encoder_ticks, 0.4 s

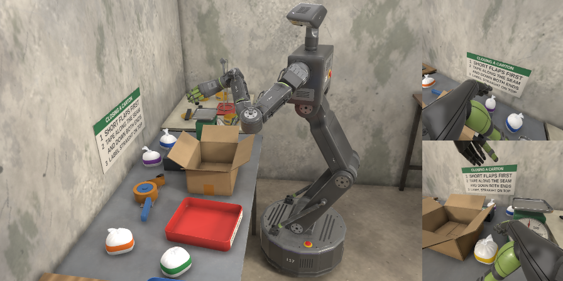R joints 39 15 -85 118 0 -61 98, 311 172 156, -7 64 -76, 96 26 13, 96, tips 15 -15 122, 21 108 123, 4 109 125, -13 109 121, -28 106 100. L joints 36 63 -26 135 23 -88 117, 499 303 367, 68 -31 -67, -52 -84 -13, 96, tips 15 12 123, 21 -106 124, 4 -106 125, -13 -107 122, -28 -104 102. Torso joints 474. Base. Camera -340 1781 959, 42 -79 -45, -89 -44 -5
2494,2215,1083,3387,2054,1354,3158,96,15,-15,122,21,108,123,4,109,125,-13,109,121,-28,106,100,2452,2762,1747,3586,2307,1044,3383,96,15,12,123,21,-106,124,4,-106,125,-13,-107,122,-28,-104,102,474,0,0,2048

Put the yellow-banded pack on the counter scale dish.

2462,2170,1071,3262,2010,1437,3167,96,15,-15,122,21,108,123,4,109,124,-13,110,120,-28,107,100,2454,2761,1746,3586,2307,1042,3382,96,15,12,123,21,-106,124,4,-106,125,-13,-107,122,-28,-104,102,473,0,0,2048
